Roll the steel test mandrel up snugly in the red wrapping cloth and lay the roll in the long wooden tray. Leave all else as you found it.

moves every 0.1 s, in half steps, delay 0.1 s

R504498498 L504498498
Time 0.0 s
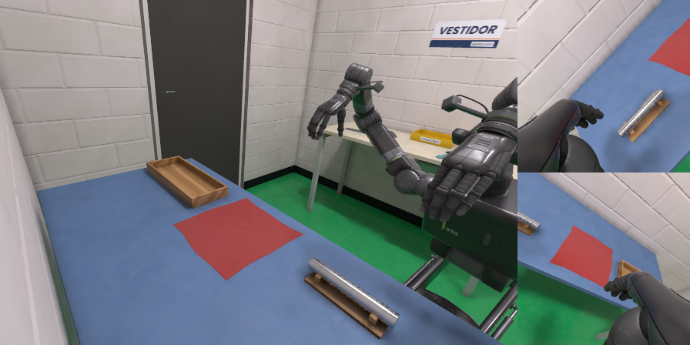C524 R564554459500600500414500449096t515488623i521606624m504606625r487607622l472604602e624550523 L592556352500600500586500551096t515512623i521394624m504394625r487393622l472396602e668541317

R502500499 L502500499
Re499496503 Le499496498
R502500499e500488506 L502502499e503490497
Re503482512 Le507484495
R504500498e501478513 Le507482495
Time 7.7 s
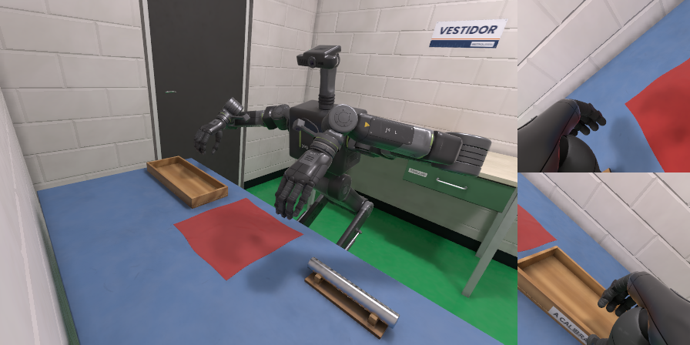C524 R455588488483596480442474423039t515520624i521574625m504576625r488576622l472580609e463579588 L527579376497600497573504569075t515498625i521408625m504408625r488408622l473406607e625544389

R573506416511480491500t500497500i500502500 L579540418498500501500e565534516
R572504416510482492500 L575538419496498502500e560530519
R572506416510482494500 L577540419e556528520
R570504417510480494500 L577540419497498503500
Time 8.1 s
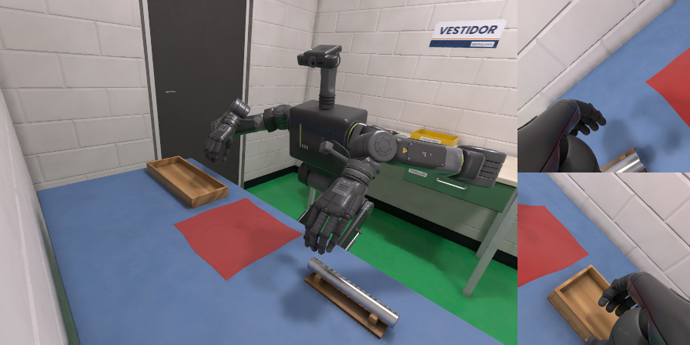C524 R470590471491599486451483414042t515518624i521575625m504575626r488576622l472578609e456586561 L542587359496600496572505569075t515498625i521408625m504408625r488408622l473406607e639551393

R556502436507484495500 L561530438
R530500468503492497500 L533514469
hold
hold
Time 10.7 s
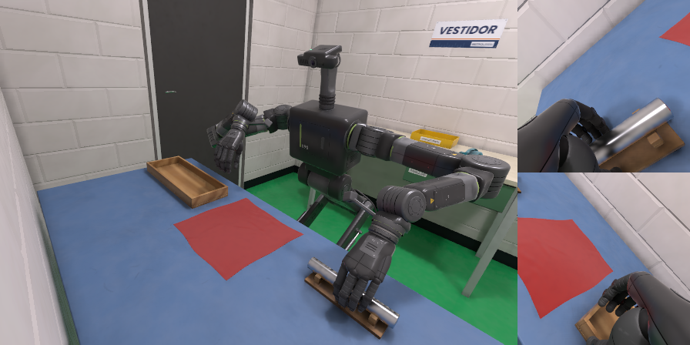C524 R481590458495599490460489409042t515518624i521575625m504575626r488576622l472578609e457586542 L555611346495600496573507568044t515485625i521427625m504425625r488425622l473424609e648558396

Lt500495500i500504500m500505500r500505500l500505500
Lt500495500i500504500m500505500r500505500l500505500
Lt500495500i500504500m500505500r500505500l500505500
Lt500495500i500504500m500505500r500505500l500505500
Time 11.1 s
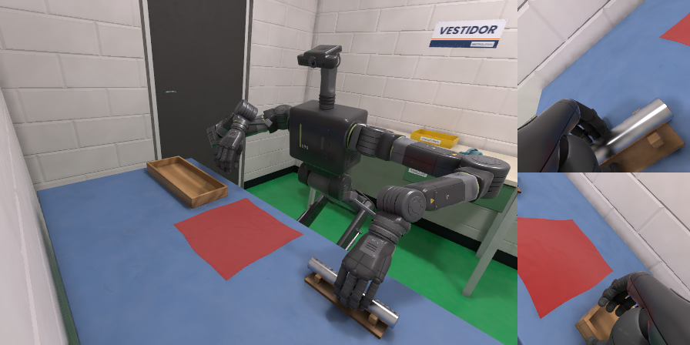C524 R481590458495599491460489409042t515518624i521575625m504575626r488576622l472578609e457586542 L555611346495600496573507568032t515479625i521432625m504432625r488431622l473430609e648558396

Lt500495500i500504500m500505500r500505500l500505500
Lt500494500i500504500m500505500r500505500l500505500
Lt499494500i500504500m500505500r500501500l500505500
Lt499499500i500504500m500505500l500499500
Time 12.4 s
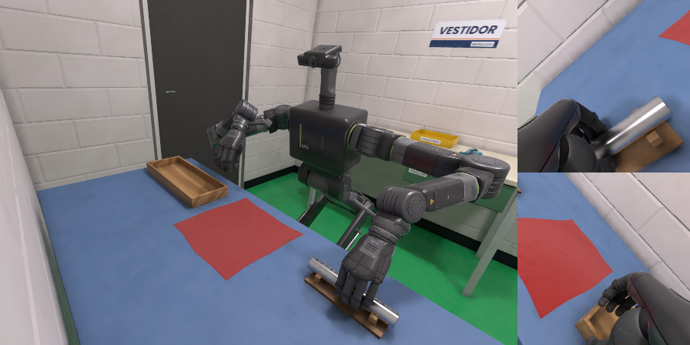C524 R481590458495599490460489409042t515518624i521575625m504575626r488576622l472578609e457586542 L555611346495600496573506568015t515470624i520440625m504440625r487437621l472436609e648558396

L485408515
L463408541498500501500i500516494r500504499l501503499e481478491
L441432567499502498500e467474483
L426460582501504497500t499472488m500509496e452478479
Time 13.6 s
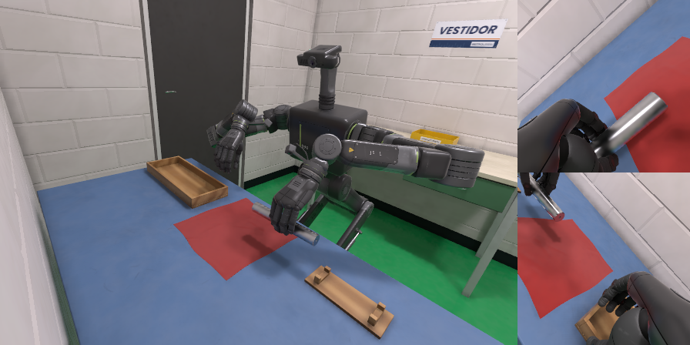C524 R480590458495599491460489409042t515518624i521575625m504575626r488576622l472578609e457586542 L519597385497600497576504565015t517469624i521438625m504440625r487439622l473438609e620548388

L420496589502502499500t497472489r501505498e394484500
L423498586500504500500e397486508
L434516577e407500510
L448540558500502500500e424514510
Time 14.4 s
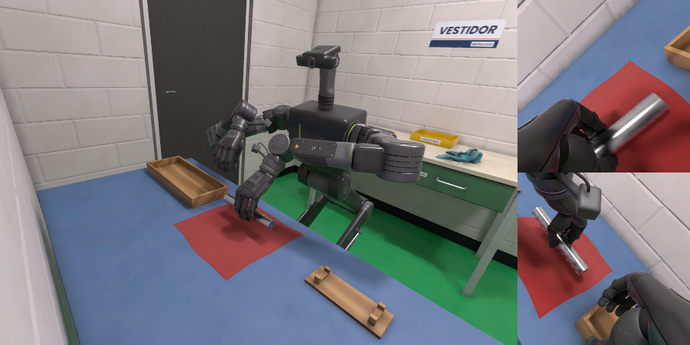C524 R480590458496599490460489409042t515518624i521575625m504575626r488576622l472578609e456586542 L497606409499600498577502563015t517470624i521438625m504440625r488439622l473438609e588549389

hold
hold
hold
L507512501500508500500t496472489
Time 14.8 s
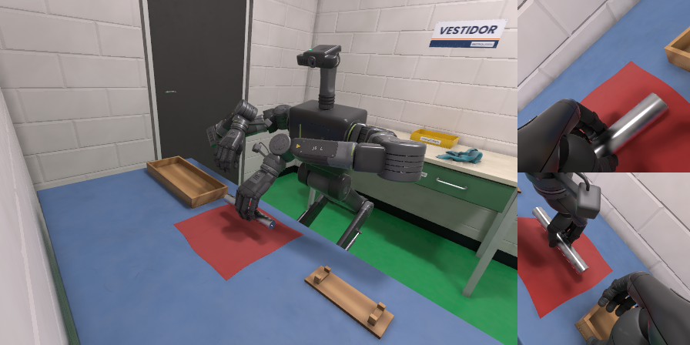C524 R480590458495599490460489409042t515518624i521575625m504575626r488576622l472578609e457586542 L498606409498600498577502563015t517470624i521438625m504440625r488439622l473438609e589548389

L512528502500514500500
R503498501 L513534501500512500500
L506520500500506500500
L503508501
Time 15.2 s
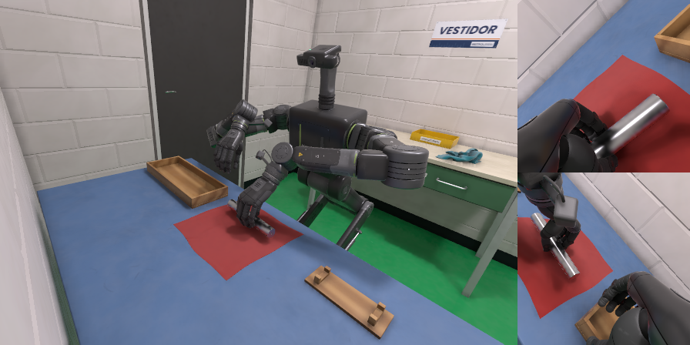C524 R480591458495599490460489409042t515518624i521575625m504575626r488576622l472578609e457586542 L499612409498600499582502558015t516470624i521439625m504440625r488439622l472437609e591552388

L501498502500502500500
Lt503469487m501509496r500504499l500502500
hold
hold
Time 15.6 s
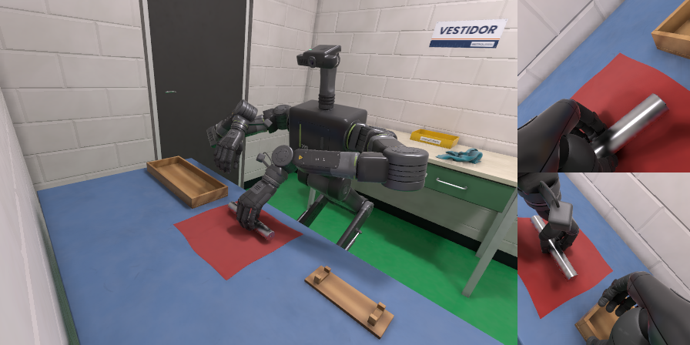C524 R480591458495599490460489409042t515518624i521575625m504575626r488576622l472578609e457586542 L499614409499600499582502557015t517470624i521439625m504440625r487439622l472437609e591553388

hold
hold
R506498498500492500500 L501496502t500473490i499514495m500507497r501502499l500501500
R511498491500484500500 Lt499489496i500503498m499497499r500496500l499496500
R514500488502480499500 Lt497507500i500489500m499487500r500486500l500490500
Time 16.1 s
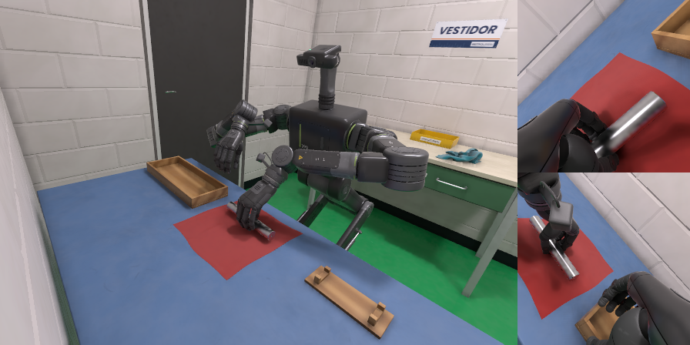C524 R481591458496599490462490408042t515518624i521575625m504575626r488576622l472578609e457586542 L499614409498600499582502557015t518469624i521438625m505440625r487439622l472438609e591553388

R514500488502480499500 Lt497514501i501487500m500488500r500489500l500488500
R513500488502480499500 L501496502t497517501i500486500m500490500r500490500l500488500
R513500490500480500500 Lt499511500i500492500m500492500r500494500l501491500
R513502488500480500500 Lt500503500i500498500m500495500
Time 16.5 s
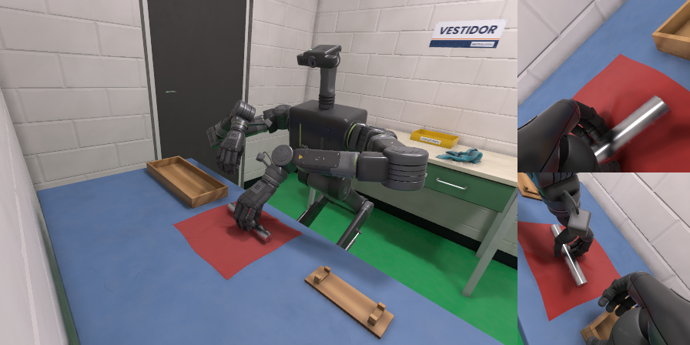C524 R483591455497600491475491404042t515518624i521575625m504575626r488576622l472578609e457587541 L499613409498600499582502557040t515481625i521425625m504427625r487426622l472425610e591553388

R513500488500480500500 L503494501m500498500e498490501
R514500488503480501500 L503464501
R514498488503480501500 L505432502500502500500
R515498489500480500500 L515426500500514500500
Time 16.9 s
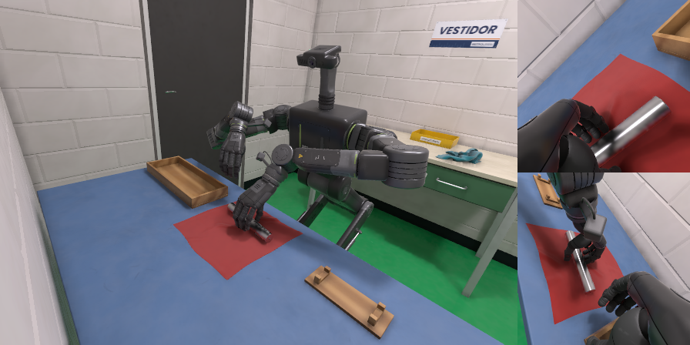C524 R486592452498600492489492401042t515518624i521575625m504575626r488576622l472578609e457587539 L499611409499600499582502557046t515484625i521423625m504423625r487422622l473420610e591551388

R513500490500480500500 L527444497500528500500
R513502488500480500500 L534470494500538500500
R514500488502480499500 L537486496501540502500e563498496
R514500488502480499500 L537498496501538502500e559502497
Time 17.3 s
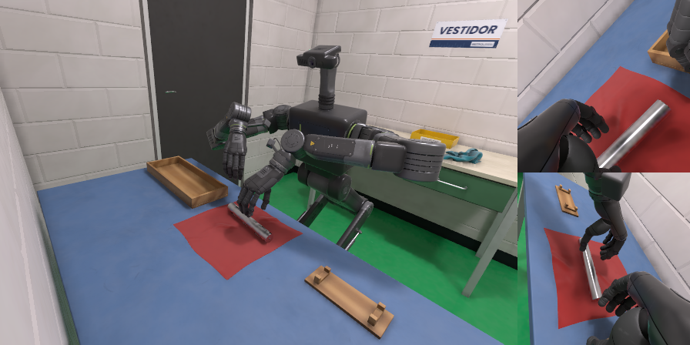C524 R488592450499600493503493400042t515518624i521575625m504575626r488576622l472578609e458587537 L504600408498600499590502543046t515484625i521423625m504423625r487422622l473420610e600547387

R513500488500480500500 L537500496500538500500e553512498
R513502488502480499500 L536504498500540500500e551514498
R513498488500480500500 L535502496500540500500e546514501
R513498490501480502500 L535500496500538500500e542512502
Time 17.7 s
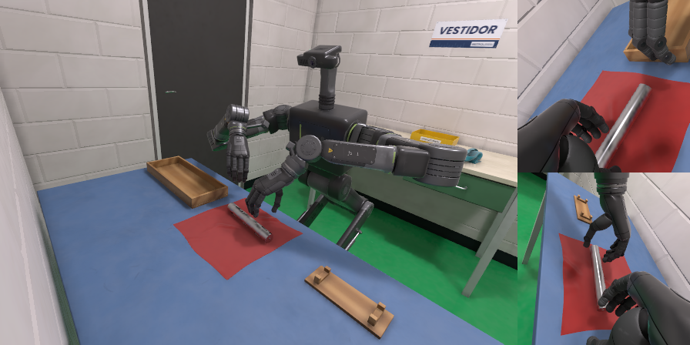C524 R491593447501600494517494402042t515518624i521575625m504575626r488576622l472578609e458588534 L511601407498600500599502517046t515484625i521423625m504423625r487422622l473420610e611549387

R513502490501480502500 L537502496500538500500e540514503
R513500488502480499500 L535500496500538500500
R514502488502480499500 L535502496500540500500
R513504488502480499500 L533502497500540500500
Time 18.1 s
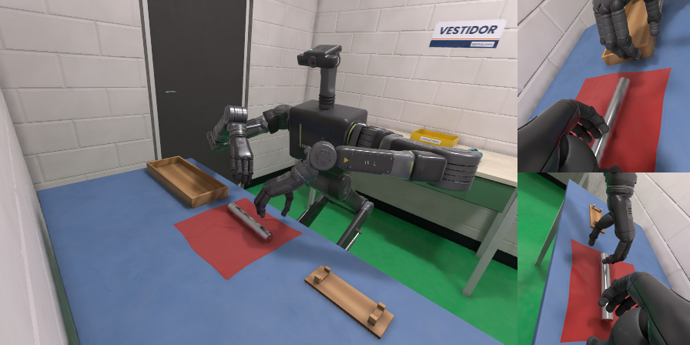C524 R493593444501600495531495405042t515518624i521575625m504575626r488576622l472578609e459587530 L518601406497600500599503490046t515484625i521423625m504423625r487422622l473420610e620551387

R513508490500480500500 L535502496500540500500
R513512490500480500500 L535500496501540502500
R511520491500482500500 L536502498501540502500
R510534494502486499500 L534502499500538500500
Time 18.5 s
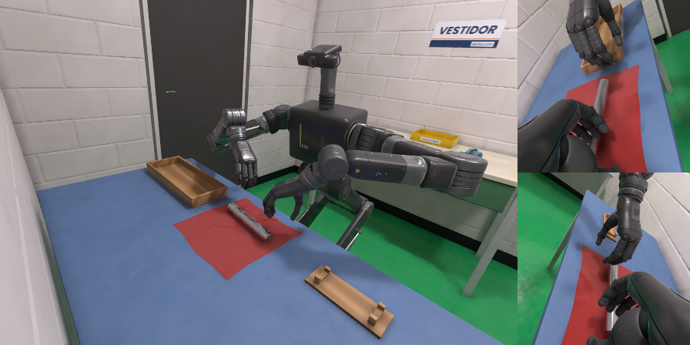C524 R496595442502600496544496410042t515518624i521575625m504575626r488576622l472578609e461588527 L525602405497600501593503463046t515484625i521423625m504423625r487422622l473420610e625554388

R506544498502492499500 L532502498500536500500
R502532499500496500500 L519500499500524500500
R501512502 L509498501
hold
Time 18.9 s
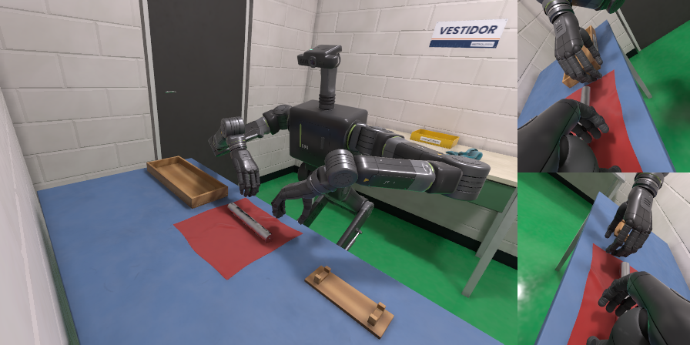C524 R497603440502600497550497414042t515518624i521575625m504575626r488576622l472578609e462591527 L531603404497600502582504442046t515484625i521423625m504423625r487422622l473420610e628557388

hold
R499498503
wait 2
R497498503
hold
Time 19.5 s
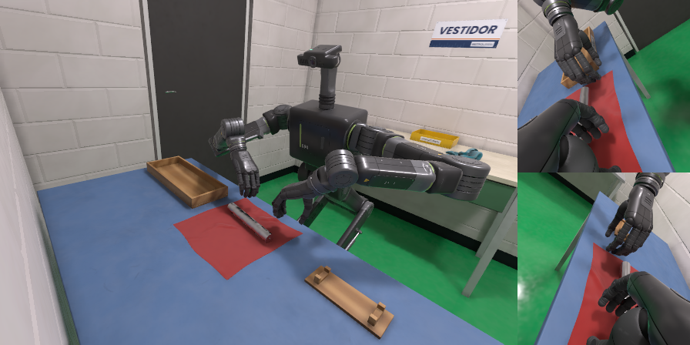C524 R497603440502600497550496414042t515518624i521575625m504575626r488576622l472578609e462592527 L531603404497600502581504442046t515484625i521423625m504423625r487422622l473420610e628557388

hold
hold
R501518502 L498518505t500497500i500501500r500502500l500502500
R500538500 L495538509497502499500t501492499i500504500m500502500e490506498
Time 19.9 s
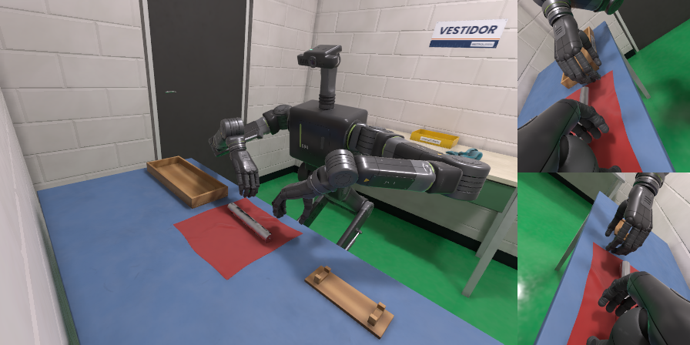C524 R497603440502600497550496414042t515518624i521575625m504575626r488576622l472578609e462592527 L531603404497600502581504442046t515484625i521423625m504423625r487422622l473420610e628557388

R500546500 L495546509t500497500i500501500m500501500e490508498
R498536501 L496536506t500501500i500501500m500502500e495506498
R501528502 L500528504m500501500
R501520502 L502520504
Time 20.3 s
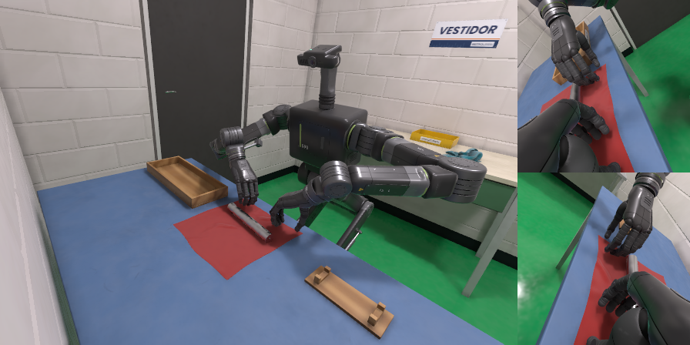C524 R497612440502600497550496414042t515518624i521575625m504575626r488576622l472578609e463596529 L530612405498600501581503441041t515480624i521425625m504424625r487424622l473422610e626558388

R501508502 L501510502
hold
hold
hold
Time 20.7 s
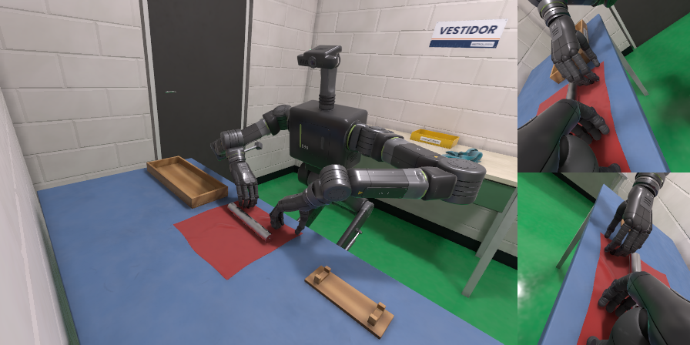C524 R497613440502600497550496413042t515518624i521575625m504575626r488576622l472578609e464597530 L530614405497600501581503441041t515481624i521425625m504425625r487424622l473422610e626559388

R502502499498498501500t500504500i500495500m500494499r500495500l500496500 L497502503t500495500i500505500m500505500r500505500l499503500
R504502498 L496502506503500501500
R503502497497500499500i500495500m500494499r500495500l500496500 L494502507i500505500m500505500r500506500
R503502497t500504500i500495500m500495500r500495500l500495500 L496502506503500503500t500496500i500505500m500505500r500506500l500503500
R503502497i500495500m500496500r500495500l500495500 L496502506t500496500i500505500m500505500r500506500l500504500
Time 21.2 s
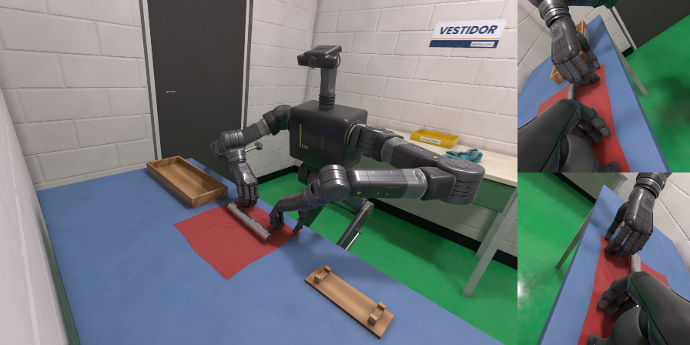C524 R497613439502600496550496414033t515521624i521570625m504569625r488571622l472574609e464597529 L529613406497600502581504441033t515478624i521430625m504430625r487430622l472425610e625559388

R505502496497500499500t500504500i500495500m500496500r500495500l500495500 L496502506t500496500i500505500m500505500r500506500l500504500
R505502496t500504500i500495500m500496500r500495500l500495500 L494502507501500502500t500496500i500505500m500505500r500506500l500504500
R503502497497500499500t500504500i500495500m500496500r500495500l500494500 L494502507t501495500i500505500m500505500r500506500l500505500
R503504497497500499500t500504500i500495500m500496500r500495500l500494500 L494502507501500502500i500505500m500505500r500506500l500506500
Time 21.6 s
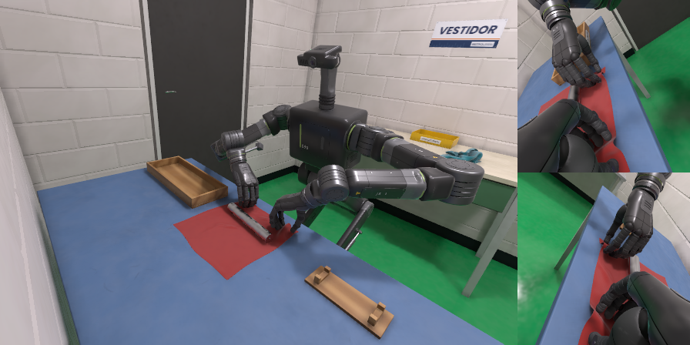C524 R498613438502600495550495414024t515525624i521564625m504564625r488564622l472567609e464597528 L528613406496600503581505442023t515475624i521437625m504437625r487438622l472430610e625559388

R505504496t500504500i500495500m500496500r500495500l500494500 L494502507t500495500i500505500m500505500r500506500l500506500
R505504496497500497500t500504500i500495500m500496500r500495500l500494500 L494502507503500503500t500495500i500505500m500505500r500506500l500506500
R503504497t501504500i500495500m500496500r500494500l501494500 L496502506t500495500i500505500m500505500r500506500l500506500
R503504497t501504500i500495500m500495500r500494500l501494500 L496502506t500495500i500505500m500505500r500506500l500506500
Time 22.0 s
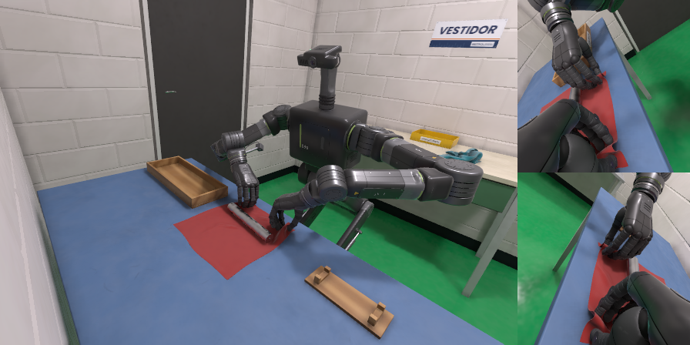C524 R499613437503600494550493414014t514529624i521557626m504559625r488558622l472559609e465598528 L527613407494600504581507442011t515469624i521443626m504443625r487445622l472438610e624560388

R505504496t500504500i500494500m500495500r500494500l500494500 L494502507501500502500t500495500i500506500m500505500r500506499l500506499
R505504496497500499500i500494499m500495500r500494500l500494500 L494502507t500495500i500506500m500505500r500505499l500506499
R506504498t500503501i500494499m500495500r500494500l500495500 L496502506501500502500t500495500i500506499m500505500l500506500
Rt500503501i500495499m500495500 Lt500495500i500505498m500505500l500505500
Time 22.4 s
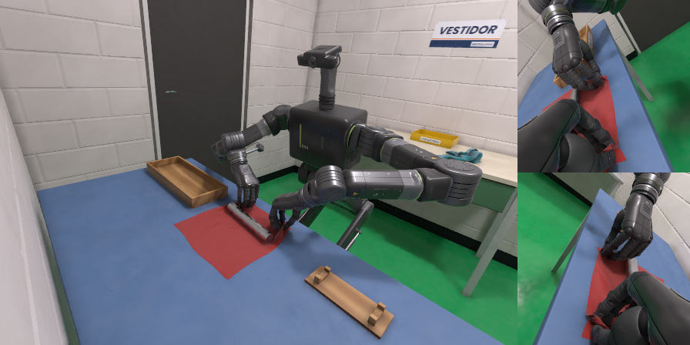C524 R499613436504600493550492414003t515533624i521551625m504553625r487550622l472552610e465598527 L526613408493600504581508442000t515463624i521448626m504449626r487452621l472445609e624560388

R503504501t500504500m500495500 L500504504t501494500l500505500
Rt501506500m500496500 Lt501497499i500502499m500501499
Rt501507500 Lt502486495i499509497m501505497
Rt501507498i499496499m500498499 Lt504475489i498515494m501508496
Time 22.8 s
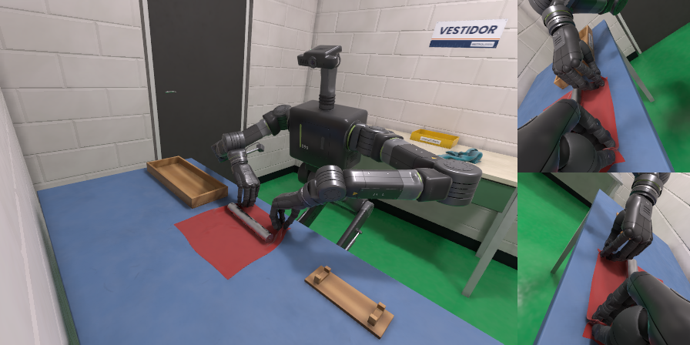C524 R499613436504600493550492414000t514535625i521549625m504548626r488547622l472549610e465598527 L526613408493600504581508442000t514462625i522449625m504451626r487453621l472451609e624560388

R501504502t503519493i499489496m501494497 L501502502t505467484i497519491m501510495
R501494502t504530487i498483492m501491495 L501492502
R501480502t505533484i497481491m501490494 L501478502
R501462502 L502460504
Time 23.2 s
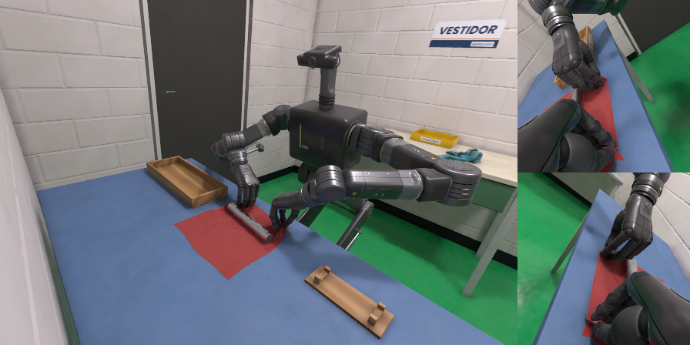C524 R499613436504600493550492414000t514538625i522549625m504548626r488547622l472549610e465598527 L526613408493600504581508442000t514460624i522450626m504451626r487453621l472451609e624560387

R502452504 L502452504i497519491
R502464504 L502464504
R502484504
hold
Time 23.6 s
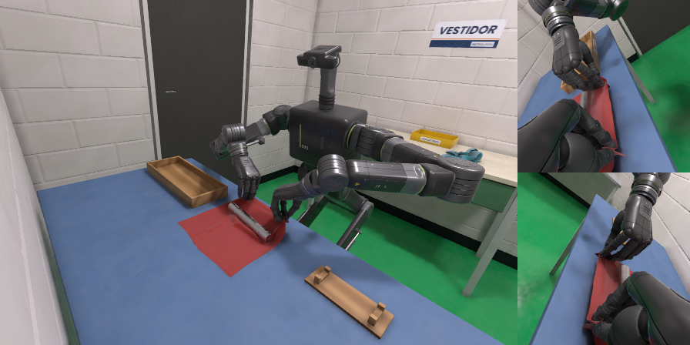C524 R499606435504600493550492414000t514538624i522549625m504548626r488547622l472549610e464595525 L526606408493600504581508442000t513460624i522450626m504451626r487453621l472451609e624558388

hold
hold
hold
R502498504 L500498504
